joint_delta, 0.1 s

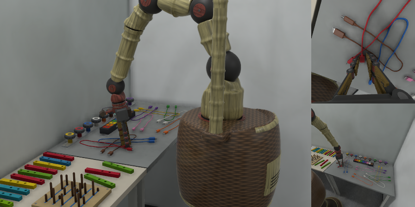R joints -2 21 51 87 -15 28 148, 501 -19 23, -10 -12 -99, 73 -68 1, 24. Torso joints 296. Base. Camera -567 1446 734, 51 -82 -28, -85 -53 0

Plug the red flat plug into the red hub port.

R495508497493517499494501 B500500500
